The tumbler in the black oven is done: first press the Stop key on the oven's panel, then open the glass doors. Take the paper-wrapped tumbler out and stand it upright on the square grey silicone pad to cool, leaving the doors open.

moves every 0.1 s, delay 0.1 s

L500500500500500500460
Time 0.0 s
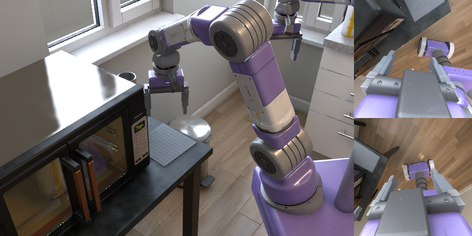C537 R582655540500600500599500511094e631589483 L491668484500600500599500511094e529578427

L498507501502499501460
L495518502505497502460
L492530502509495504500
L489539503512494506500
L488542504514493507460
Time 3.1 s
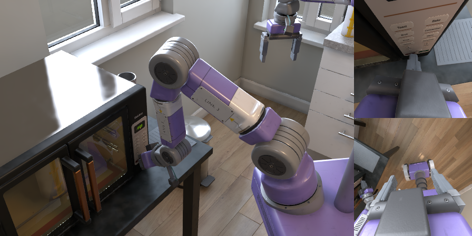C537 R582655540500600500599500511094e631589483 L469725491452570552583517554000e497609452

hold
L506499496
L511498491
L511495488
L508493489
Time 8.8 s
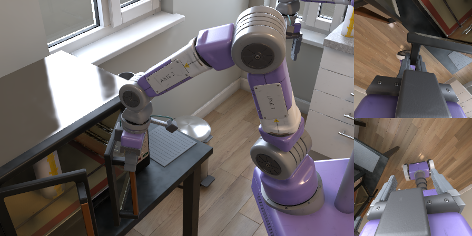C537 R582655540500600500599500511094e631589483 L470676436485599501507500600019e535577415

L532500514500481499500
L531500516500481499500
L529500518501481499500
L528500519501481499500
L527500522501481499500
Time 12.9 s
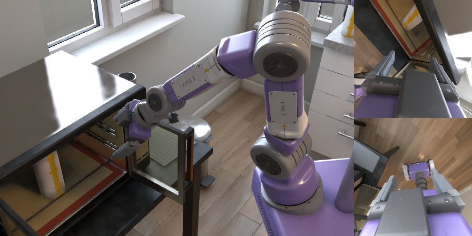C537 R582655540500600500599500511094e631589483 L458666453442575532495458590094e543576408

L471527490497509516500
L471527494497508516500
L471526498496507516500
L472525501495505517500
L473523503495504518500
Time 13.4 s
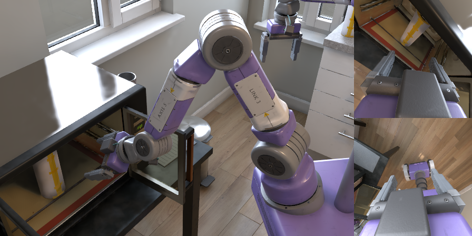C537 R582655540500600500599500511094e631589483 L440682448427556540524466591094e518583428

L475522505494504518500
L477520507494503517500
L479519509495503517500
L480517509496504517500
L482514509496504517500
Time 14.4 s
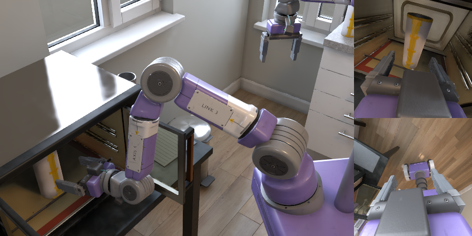C537 R582655540500600500599500511094e631589483 L420698454412518544545500589094e490618449

hold
L491500506
L481501511500499500500
L474502515
L470502516
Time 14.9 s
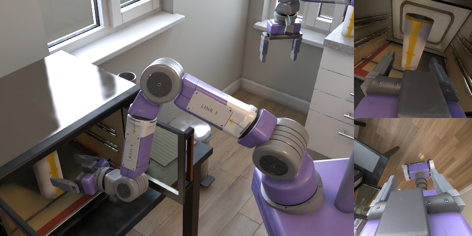C537 R582655540500600500599500511094e631589483 L415699457412517544544500590094e490619450

L470501516
L471501514
L475501512
L479500510
L483500508
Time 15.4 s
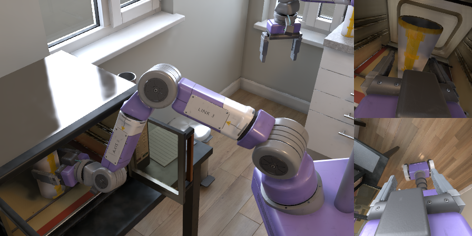C537 R582655540500600500599500511094e631589483 L400699466412517544544500590094e488625452

L487499506
L493500504
hold
L500500500500500501500
L500499500500500501460
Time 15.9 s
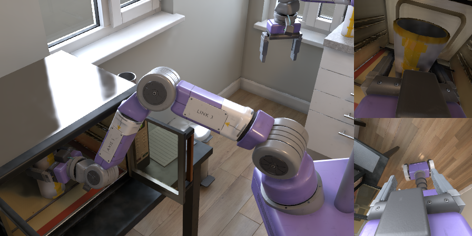C537 R582655540500600500599500511094e631589483 L395699468412517544544500590094e488627453

L500500500500500500460
L500500500500500500460
hold
L500500500500500500460
L500500500500500500460
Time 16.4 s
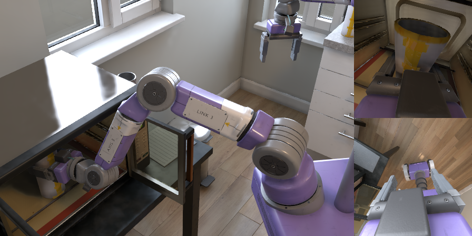C537 R582655540500600500599500511094e631589483 L395699468412517544544500590076e487627453

L500498500500500500490
L500492500500500500490
L500484500500500500490
L500481500
L500482500
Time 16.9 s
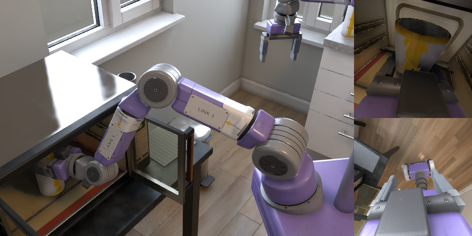C537 R582655540500600500599500511094e631589483 L395695468412517544544500590076e488624452

L500489500
hold
hold
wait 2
L513499493
L527500486
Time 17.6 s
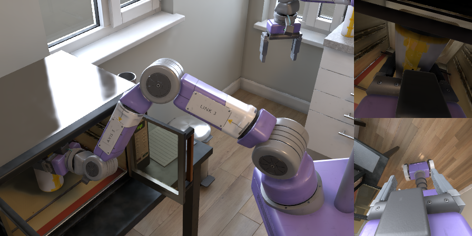C537 R582655540500600500599500511094e631589483 L395691468412517544544500590076e490621452

L540499481
L547499478500501500500
L550500476500502500500
L550501475500503500500
L550503475500505500500
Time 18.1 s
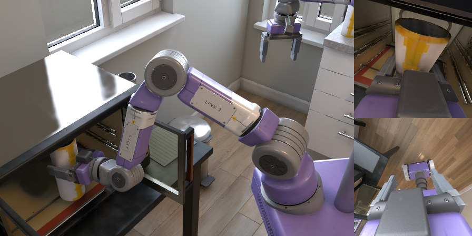C537 R582655540500600500599500511094e631589483 L413691459412517544545500589076e493613448

L549501476500506500500
L543487480500507500500
L534469487500508501500
L522455496500508501500
L513447504500507500500
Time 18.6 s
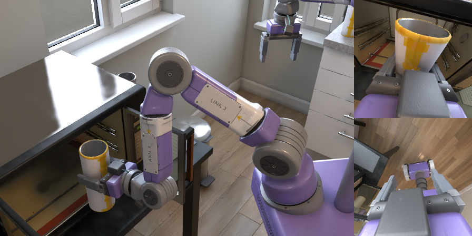C537 R582655540500600500599500511094e631589483 L440686446418517554555500584076e495606440

L508444509500506500500
L508444510500505500500
L509445512500504500500
L511446514500504500500
L514448517501504500500
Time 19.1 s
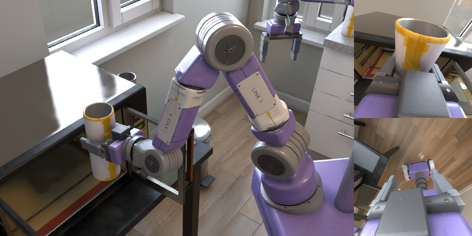C537 R582655540500600500599500511094e631589483 L445660450423518561562500578076e524580422

L516450520501503501500
L520454525500504501500
L523458530500505500500
L525465537500506500500
L526471542500508500500
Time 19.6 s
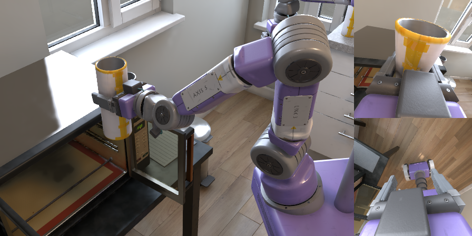C537 R582655540500600500599500511094e631589483 L455631463428518568569500573076e553576401

L527478547500510500500
L526483549500511501500
L525489551501511500500
L524493552501512500500
L523496553500512500500e483495519
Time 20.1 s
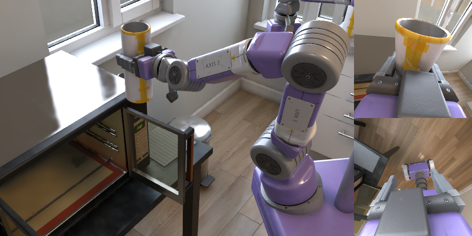C537 R582655540500600500599500511094e631589483 L468621485440517578579500561076e556577399

L522500553500511500500e481495524
L521507553500511500500
L520514551500510500500
L516524546500508500500
L512534539500505501500
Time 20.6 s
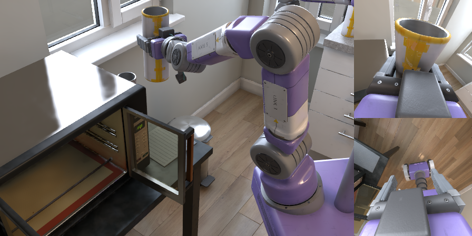C537 R582655540500600500599500511094e631589483 L482622517459518590591500542076e544575412

L507543531500501501500
L501549524500498500500
L498553518500495500500
L496554514500492500500
L496554511500489500500
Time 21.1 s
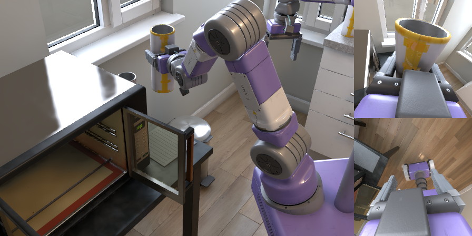C537 R582655540500600500599500511094e631589483 L485646533459517590591500541076e524580433

L496554509499488499500
L496555506499487499500
L496555504500486500500
L497555502500486500500e479549545
L497554500500486500500
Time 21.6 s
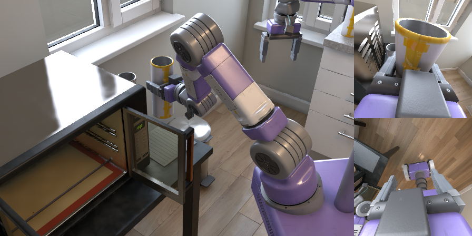C537 R582655540500600500599500511094e631589483 L482673538442518580581500559076e508599459

L497553498500487500500
L498550498500488500500
L499540499500492500500
L500528499500496500500
L500518499
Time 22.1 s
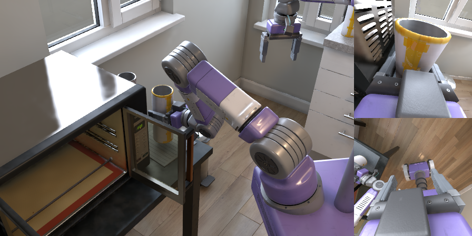C537 R582655540500600500599500511094e631589483 L481702538425517563564500576076e503626478

L501512500
L500505500
L500501500
hold
hold
L500500500500500500500
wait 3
